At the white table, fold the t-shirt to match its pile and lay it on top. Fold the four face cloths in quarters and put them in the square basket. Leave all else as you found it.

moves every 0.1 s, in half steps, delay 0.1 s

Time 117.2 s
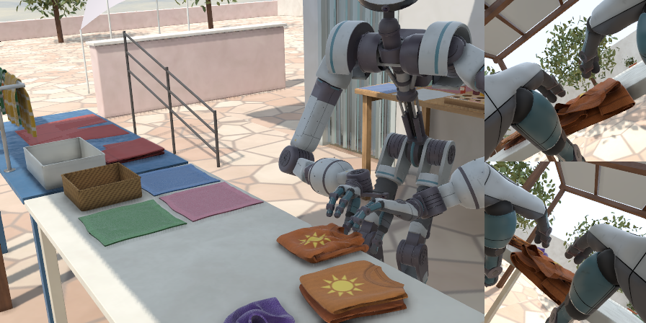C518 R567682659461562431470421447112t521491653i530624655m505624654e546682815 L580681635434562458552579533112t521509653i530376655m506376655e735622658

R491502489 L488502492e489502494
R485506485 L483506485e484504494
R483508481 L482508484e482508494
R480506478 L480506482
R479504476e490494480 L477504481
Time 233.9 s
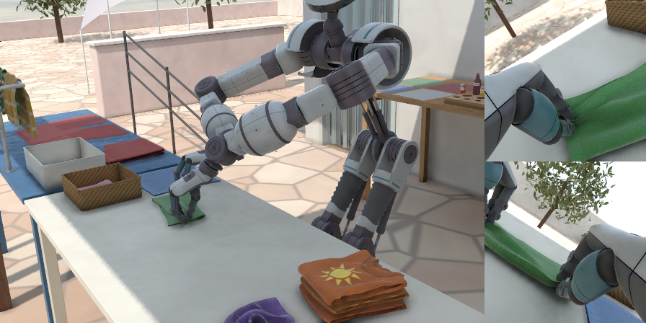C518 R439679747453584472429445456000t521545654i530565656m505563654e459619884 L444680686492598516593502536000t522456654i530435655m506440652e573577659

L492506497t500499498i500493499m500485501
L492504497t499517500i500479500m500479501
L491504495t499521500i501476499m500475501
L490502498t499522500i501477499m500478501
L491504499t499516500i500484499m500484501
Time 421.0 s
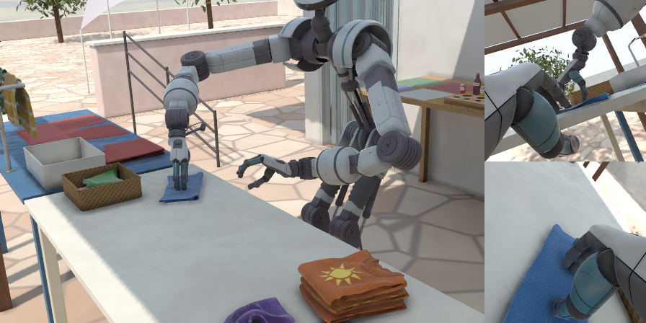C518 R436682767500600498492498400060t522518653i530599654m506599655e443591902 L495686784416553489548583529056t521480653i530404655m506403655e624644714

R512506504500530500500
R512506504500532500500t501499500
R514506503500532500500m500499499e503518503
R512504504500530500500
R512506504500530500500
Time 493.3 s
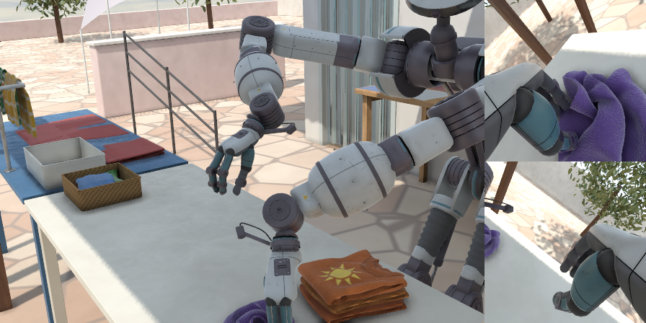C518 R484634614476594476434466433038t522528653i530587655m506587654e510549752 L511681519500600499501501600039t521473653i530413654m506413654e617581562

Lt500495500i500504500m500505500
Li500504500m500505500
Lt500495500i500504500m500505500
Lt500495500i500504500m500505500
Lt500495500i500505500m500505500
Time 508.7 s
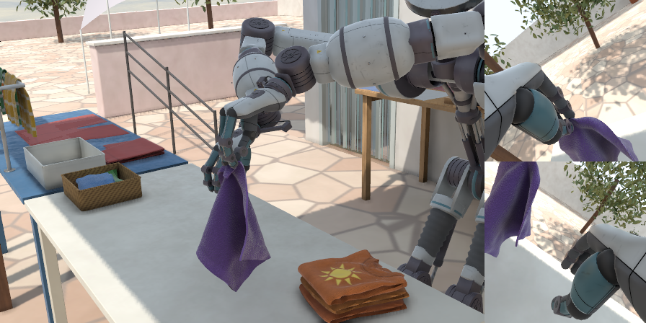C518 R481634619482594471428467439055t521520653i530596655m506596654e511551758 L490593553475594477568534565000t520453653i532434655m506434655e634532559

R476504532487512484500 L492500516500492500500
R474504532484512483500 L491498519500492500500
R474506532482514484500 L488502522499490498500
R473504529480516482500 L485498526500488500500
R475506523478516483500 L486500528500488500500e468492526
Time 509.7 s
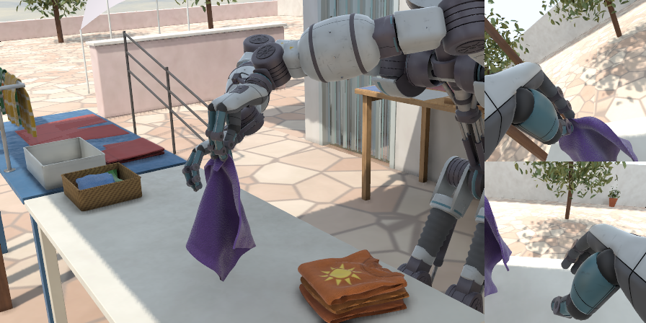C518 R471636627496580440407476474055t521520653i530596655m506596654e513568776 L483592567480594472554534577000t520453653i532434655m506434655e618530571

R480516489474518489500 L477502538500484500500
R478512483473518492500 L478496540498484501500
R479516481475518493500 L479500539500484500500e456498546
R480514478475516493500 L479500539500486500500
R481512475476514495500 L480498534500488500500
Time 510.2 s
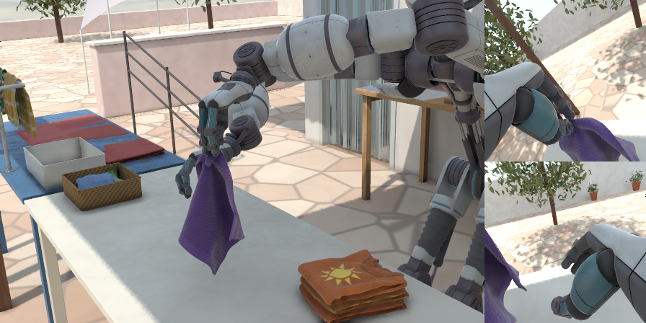C518 R465639622491564424402480495055t521520653i530596655m506596654e512581774 L477592577485594470542534584000t520453653i532434655m506434655e606530583

R484514476481514497500 L483502531500488500500
R488510477484512498500e496530476 L485500526498490501500
R492508480487508499500 L488500522498492501500
R494506485491506499500 L492498516500494500500
R497504493494504500500e501526493 L494498511500496500500
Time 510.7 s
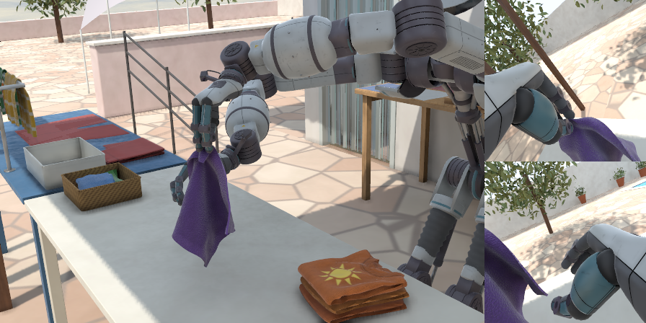C518 R461641616485553417402483507055t521520653i530596655m506596654e511590768 L473592584487594468534534588000t520453653i532434655m506434655e599533590

R498500496
hold
hold
hold
hold
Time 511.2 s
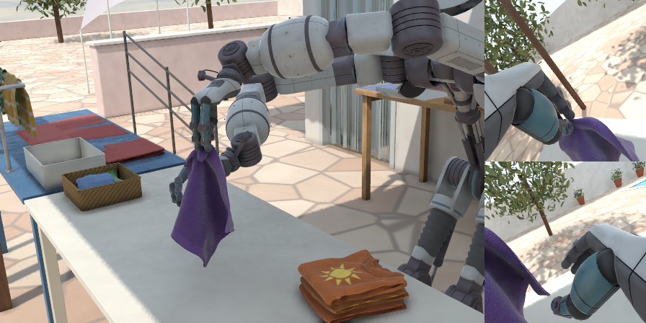C518 R461641615484552416402482507055t521520653i530596655m506596654e512592768 L473593584487594468533535588000t520453653i532434655m506434655e598533591

hold
hold
hold
hold
hold
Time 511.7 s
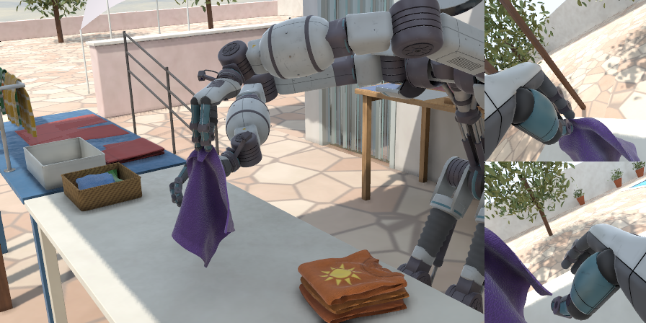C518 R461641615484552416402482507055t521520653i530596655m506596654e512592768 L473593584487594468533535588000t520453653i532434655m506434655e598533591

hold
hold
hold
hold
hold
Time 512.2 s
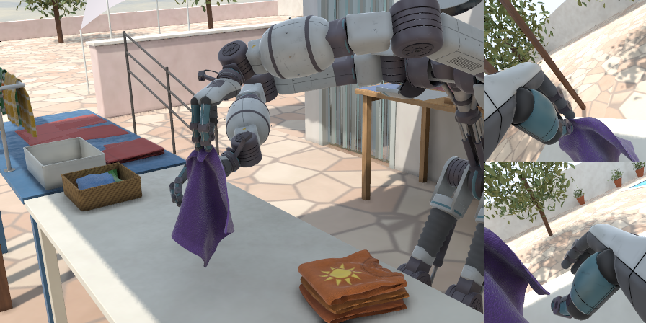C518 R461641615484552416402482507055t521520653i530596655m506596654e512592768 L473593584487594468533535588000t520453653i532434655m506434655e598533591

hold
R501502491
R503504481e500520485
R502506469e500532474
R500510459500502500500
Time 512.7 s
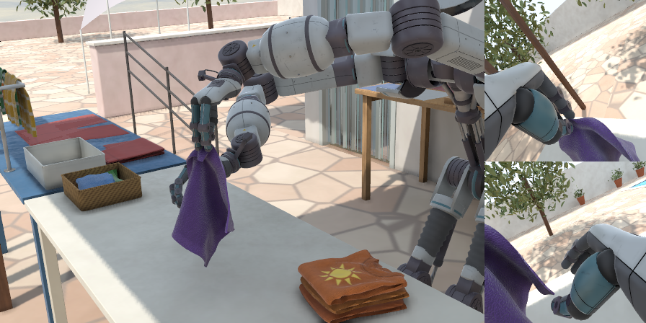C518 R461642612484552416402482507055t521520653i530596655m506596654e511595765 L473592584487594468533535588000t520453653i532434655m506434655e598533591

R500508452
R500508448
R496508450500500500500
R492506456e496504454
R492504466e496500465
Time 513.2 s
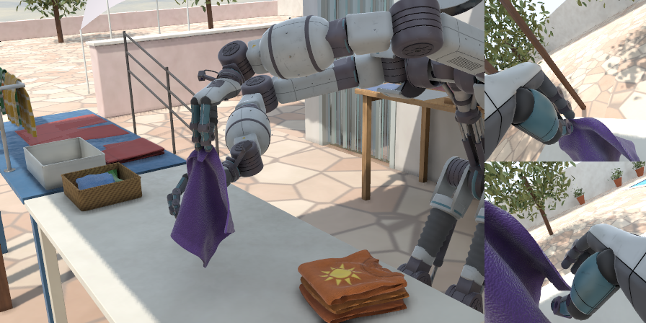C518 R460644599484552416402483508055t521520653i530596655m506596654e510599752 L473593584487594468533535588000t520453653i532434655m506434655e598533591

R495502478
R499504492
hold
hold
R500500500
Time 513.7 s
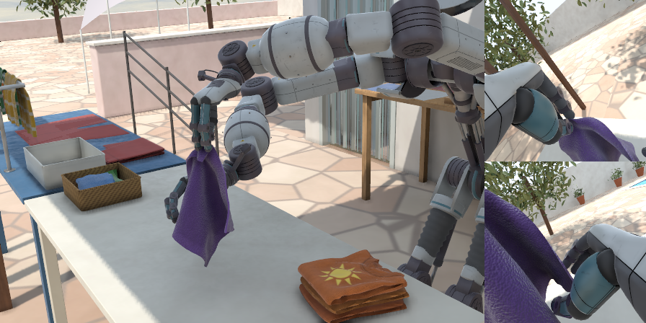C518 R459645596484552416402483508055t521520653i530596655m506596654e510599749 L473592584487594468533535588000t520453653i532434655m506434655e598533591

hold
hold
hold
hold
hold
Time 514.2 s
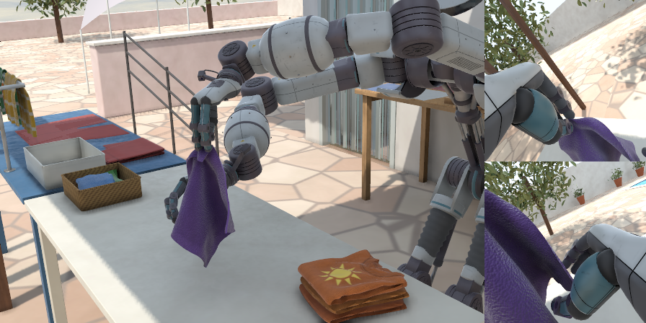C518 R459645596484552416402483508055t521520653i530596655m506596654e510599749 L473593584487594468533535588000t520453653i532434655m506434655e598533591

Rt500505500i500496500m500497500
Rt500507500i500494500m500495500
Ri500494500m500495500
Rt500504500i500494500m500495500
Rt500503500i500494500m500495500
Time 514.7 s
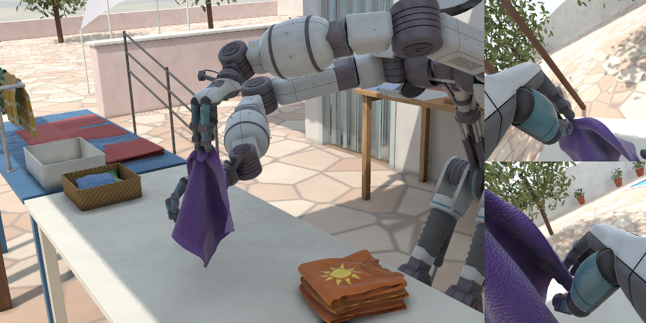C518 R459645596484552416402483508042t522527653i530589655m506590654e510599749 L473593584487594468533535588000t520453653i532434655m506434655e598533591

Rt500503500i500494500m500495500
Rt500503500i500494500m500495500
Rt500504500i500494500m500495500
Rt500504500i500494500m500495500
Rt500504500i500494500m500495500
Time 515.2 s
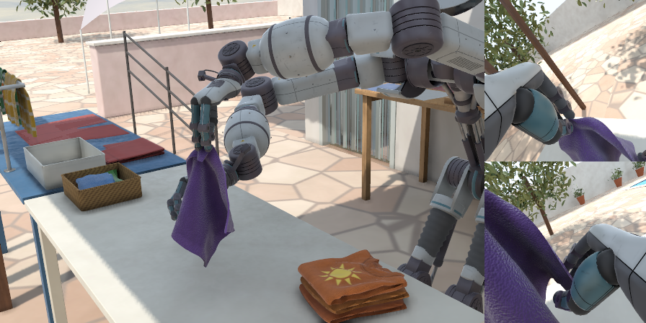C518 R459645596484552416402482508027t522532653i530578655m506581654e510599749 L473593584487594468533535588000t520453653i532434655m506434655e598533591

Rt499504500i500494500m500495500
Rt499504500i500494500m500495500
Rt500504500i500493500m500495500
Rt500505500i500493499m500495500
Rt500505500i500493499m500495500
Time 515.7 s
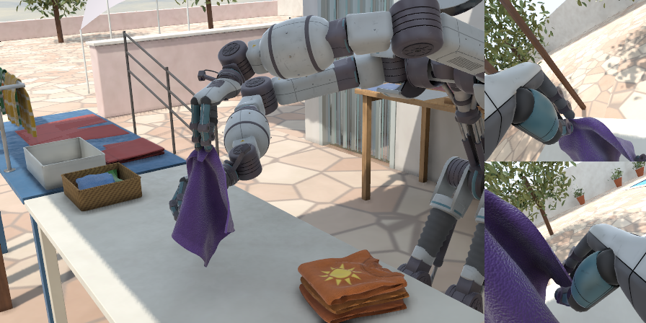C518 R459645596484552416402482508013t521538653i530569655m506574654e510599749 L473593584487594468533535588000t520453653i532434655m506434655e598533591

Rt500505500i500494500m500495500
Rt500505500i500495500m500495500
Rt500505500i500495499m500495500
Rt500505500m500495500
Rt500507500m500494500
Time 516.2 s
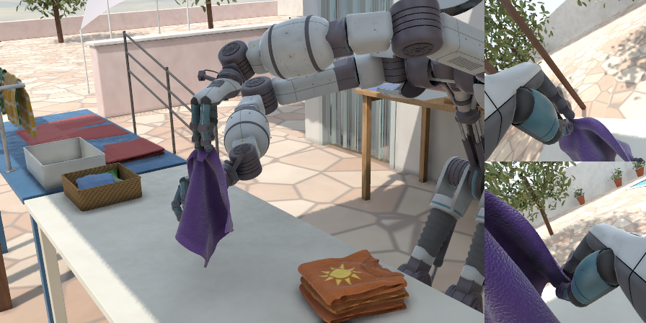C518 R459645596484552416402483508002t522543654i530564655m506567655e510599749 L473593584487594468533535588000t520453653i532434655m506434655e598533591

Rt500502499m500494499
Rt500510497i500493498m500496498
Rt502524491i499483493m501492495
Rt504537485i498476489m501489493
Rt504541482i498474487m501487493
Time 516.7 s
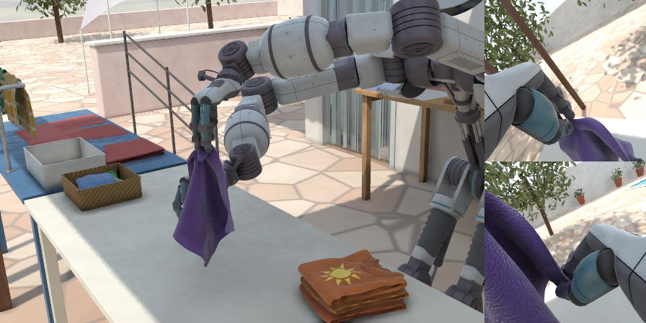C518 R459645596484552416402483508000t522544654i530563655m506565655e510599749 L473593584487594468533535588000t520453653i532434655m506434655e598533591

hold
hold
hold
hold
hold
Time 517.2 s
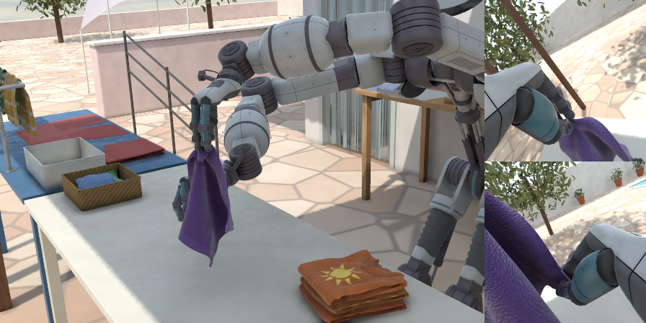C518 R459645596484552416402483508000t522544654i530563655m506565655e510599749 L473593584487594468533535588000t520453653i532434655m506434655e598533591

hold
hold
hold
hold
hold
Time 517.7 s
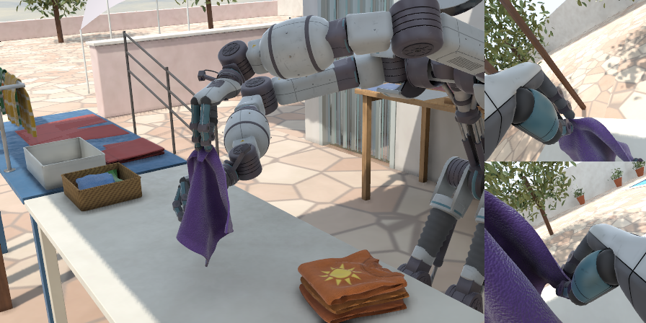C518 R459645596484552416402483508000t522544654i530563655m506565655e510599749 L473593584487594468533535588000t520453653i532434655m506434655e598533591

hold
hold
hold
hold
hold
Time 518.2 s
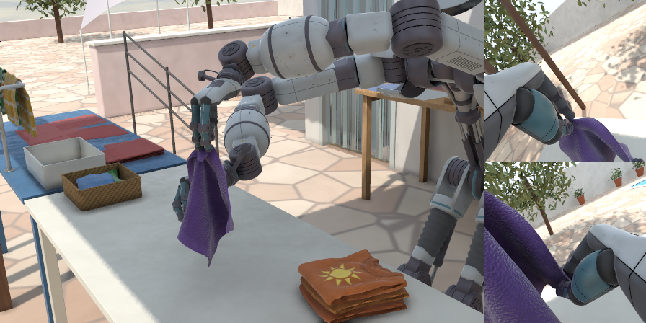C518 R459645596484552416402483508000t522544654i530563655m506565655e510599749 L473593584487594468533535588000t520453653i532434655m506434655e598533591

hold
hold
hold
hold
hold
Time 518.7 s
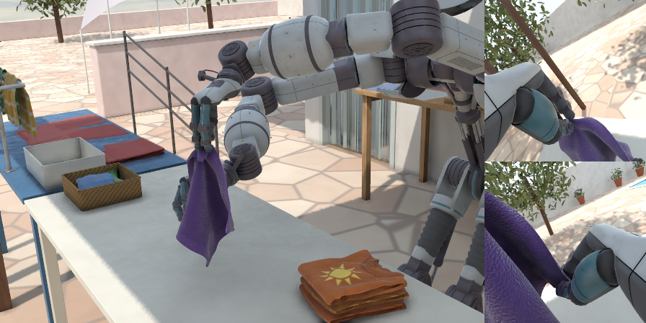C518 R459645596484552416402483508000t522544654i530563655m506565655e510599749 L473593584487594468533535588000t520453653i532434655m506434655e598533591

hold
hold
hold
hold
hold
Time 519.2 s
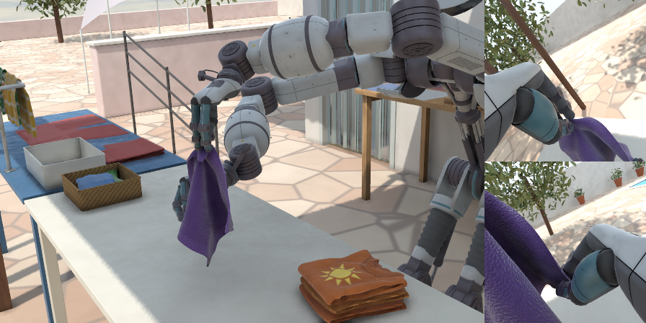C518 R459645596484552416402483508000t522544654i530563655m506565655e510599749 L473593584487594468533535588000t520453653i532434655m506434655e598533591

hold
R500496500502498499500 L505498496502502499500
R501490502506496500500 L509496490502504499500
R499482503511494500500 L515494483503506501500e521486478
R501478502513492501500 L519492477503508501500
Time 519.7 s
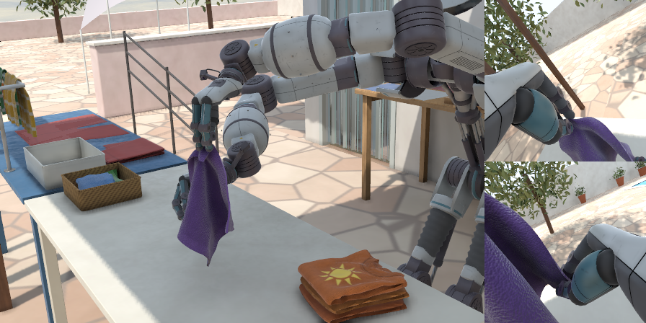C518 R459643596486556418402483505000t522544654i530563655m506565655e509596750 L475592583487594469536534587000t520453653i532434655m506434655e601531588

R501468502516490502500 L523490473503512501500
R502468504520488500500 L528496469504514500500
R499458503522486502500 L531494465504518500500
R501458502526486504500e493422494 L532496463504518500500e556490448
R504454500526484506500e495416489 L533498460504520500500e559492449
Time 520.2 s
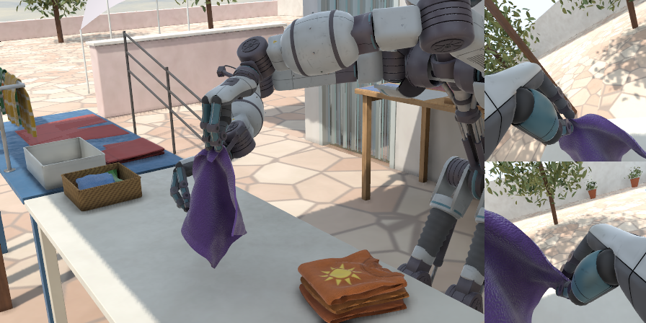C518 R460634597493570429402481490000t522544654i530563655m506565655e507580749 L482590574482595474548532582000t520453653i532434655m506434655e614529576

R506450500526484506500e499416487 L535500459506520500500e562500446
R506446500528484506500 L534500458506520500500e564506445
R507446497529482507500 L534502458506522500500e563510448
R509446496528482510500 L533508460506524500500e563514450
R509446496529484512500 L531510461506524500500e563514454
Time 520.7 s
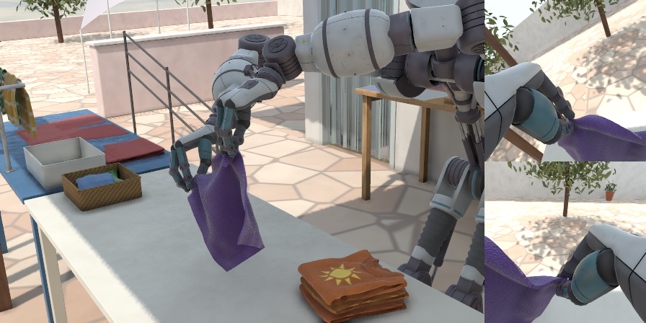C518 R462621597498585448407479470000t522544654i530563655m506565655e508558746 L491591564478596482564528572000t520453653i532434655m506434655e631530562

R510446494527484513500 L530510464506522500500
R514452492525484513500 L527514467506520498500
R513454490523486514500 L524516468504516498500
R515458489522486512500e512450471 L522516474503512501500
R513464490520488511500e512456478 L519516477503508501500
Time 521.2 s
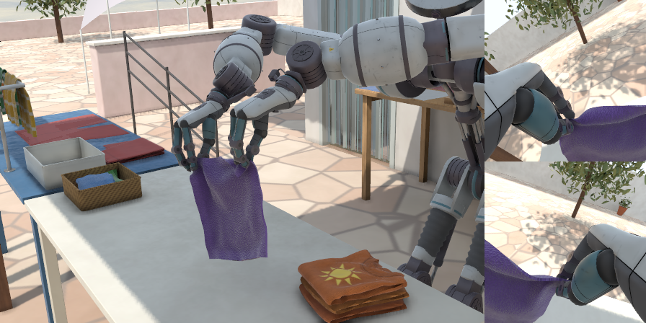C518 R465609596492594468415477452000t522544654i530563655m506565655e511543739 L498595555476597489575525561000t521453653i532434655m506434655e643535553

R513466490516488513500e510464478 L516516480502506499500
R512474493515490511500e510470483 L514518486
R510474492512492508500 L510512487500502500500
R508486494509494505500 L507514491
R505488496504496505500 L504508494
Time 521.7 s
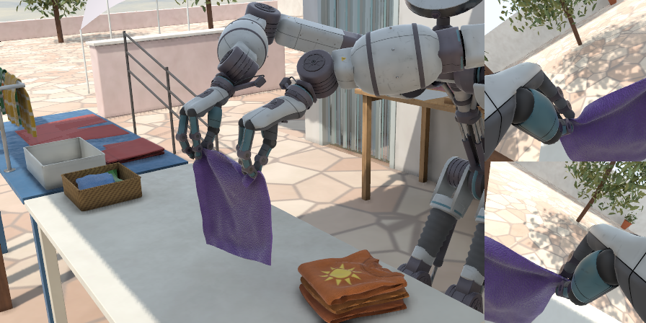C518 R468601594486597479422476442000t522544654i530563655m506565655e513536735 L501599551476597491577525559000t521453653i532434655m506434655e648538550

hold
R502498499 L502500499
hold
hold
hold
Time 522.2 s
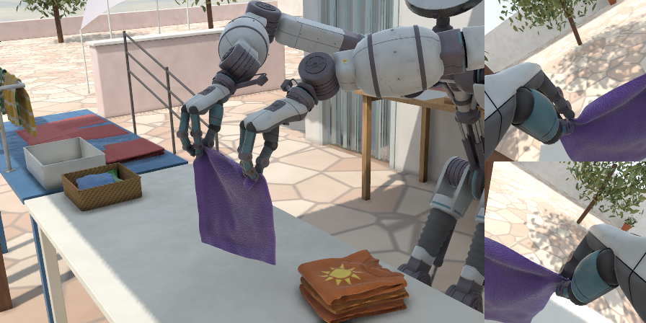C518 R468601594485597479423476441000t522544654i530563655m506565655e513535734 L502599551476597491577525559000t521453653i532434655m506434655e648538549

hold
hold
hold
hold
hold
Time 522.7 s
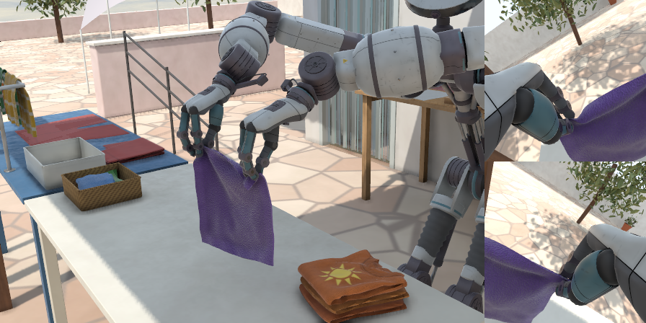C518 R468601594485597479423476441000t522544654i530563655m506565655e513535734 L502599551476597491577525559000t521453653i532434655m506434655e648538549

hold
hold
hold
hold
hold
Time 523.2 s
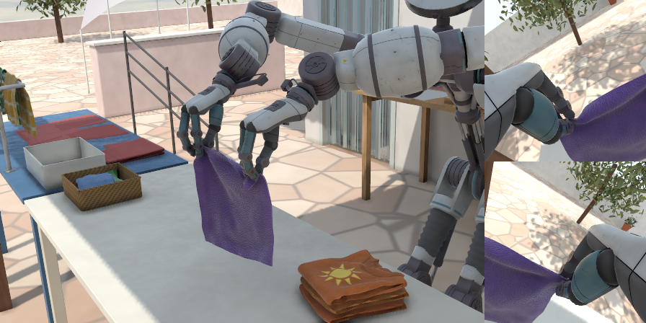C518 R468601594485597479423476441000t522544654i530563655m506565655e513535734 L502599551476597491577525559000t521453653i532434655m506434655e648538549

hold
hold
hold
hold
B499498499
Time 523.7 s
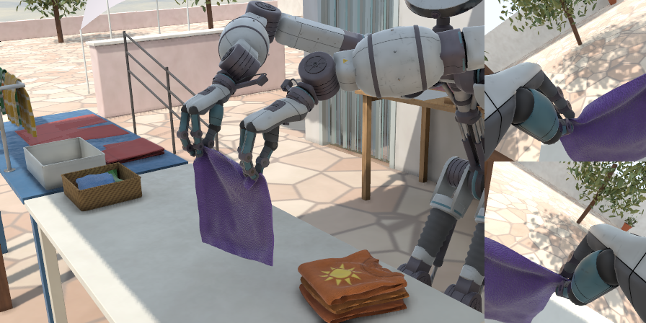C518 R468601594485597479423476441000t522544654i530563655m506565655e513535734 L502599551476597491577525559000t521453653i532434655m506434655e648538549

B498494499
R499500503 B496489498
R498500505500500500500 B495485497
B493481495
B492478495
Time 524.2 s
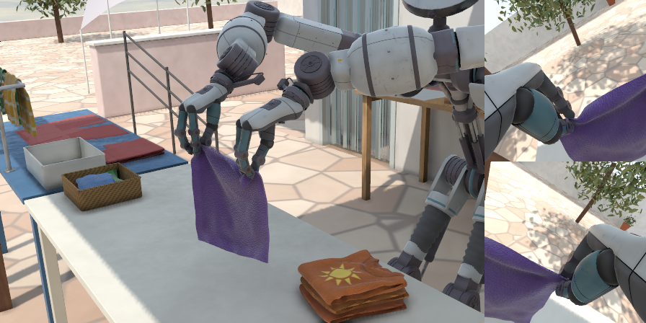C518 R465601602485597480422476442000t522544654i530563655m506565655e512535742 L498599558476597491578524558000t521453653i532434655m506434655e645538556

B490474494
B489471494
B488469493
L499498503 B488467493
B487465492
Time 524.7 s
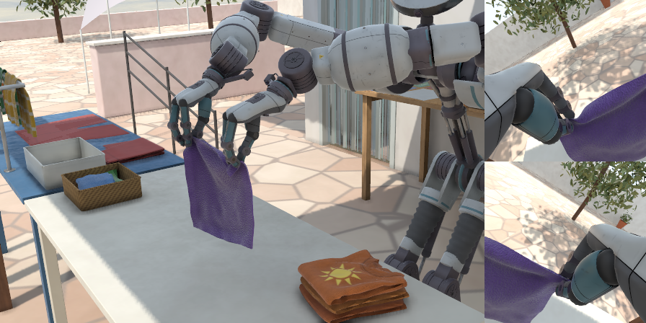C518 R458601624484597480421476444000t522544654i530563655m506565655e508535763 L490599579476597492579525556000t521453653i532434655m506434655e636538573

B486463492
R500500500 B486462491
B486462491
B486463491
B486463492
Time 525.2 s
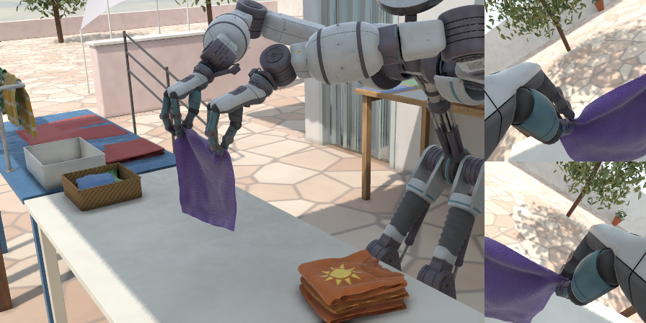C518 R449601652484597481419476447000t522544654i530563655m506565655e504536789 L479599607476597492581525554000t521453653i532434655m506434655e625538596

B487464492
B487466493
B488468493
B489471493
B490474494
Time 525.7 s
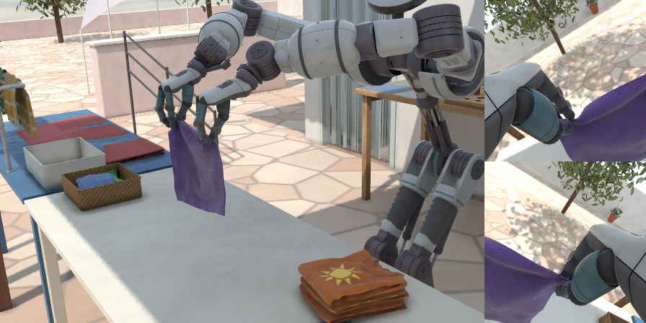C518 R442601680483597481417476449000t522544654i530563655m506565655e500536812 L470599633476597493582525551000t521453653i532434655m506434655e617538616

B492477495
B493480496
B494484496
B496489497
B498493498
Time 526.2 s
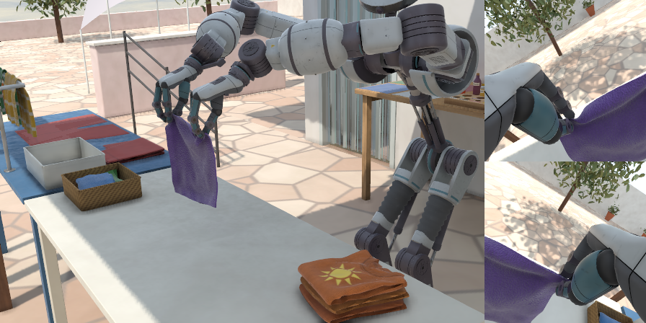C518 R438601691483597481417476450000t522544654i530563655m506565655e499536825 L467599644476597493583525550000t521453653i532434655m506434655e612538627

hold
hold
hold
hold
hold
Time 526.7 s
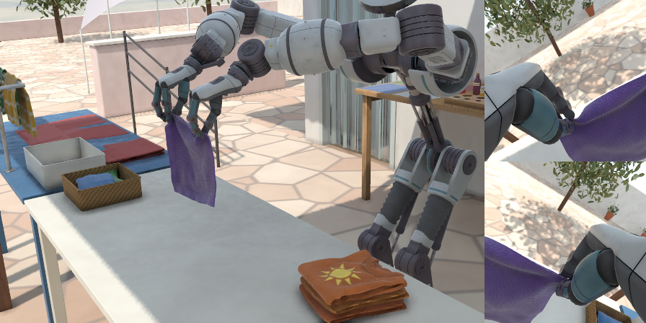C518 R438601691483597482417476450000t522544654i530563655m506565655e499536826 L466599644475597493583524550000t521453653i532434655m506434655e612538627

hold
hold
hold
hold
hold
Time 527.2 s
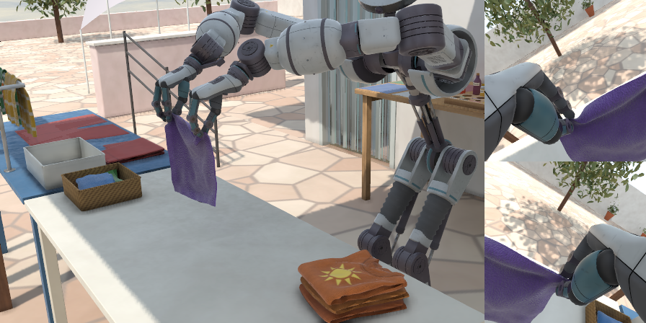C518 R438601692483597481417476450000t522544654i530563655m506565655e499536826 L466599645475597493583524550000t521453653i532434655m506434655e612538627

hold
hold
hold
hold
hold
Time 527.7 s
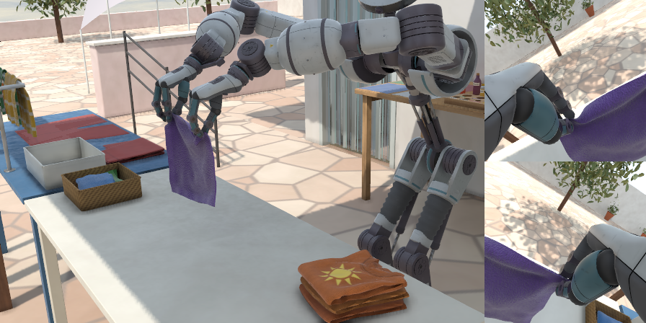C518 R438601692483597481417476450000t522544654i530563655m506565655e499535826 L466599645475597493583525550000t521453653i532434655m506434655e612538627

hold
hold
hold
hold
hold
